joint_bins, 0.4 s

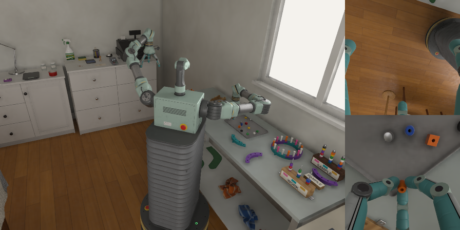R joints 82 54 -82 104 -131 112 42, 485 -302 61, 0 0 -100, -88 48 0, 11, tips 0 -14 147, 11 6 147, -11 7 146. L joints 142 42 -128 61 -111 138 -131, 498 415 398, 0 0 -100, 0 -100 0, 142, tips 0 82 147, 71 -41 147, -71 -41 147. Torso joints 318. Base. Camera -1323 -427 1044, 82 29 -49, 34 -94 2

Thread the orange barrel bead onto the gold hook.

140 172 133 149 134 144 129 0 128 128 128 128 128 128 128 128 128 128 128 128 128 128 128 128 255 128 128 128 128 128 128 128 128 128 128 128 128 128
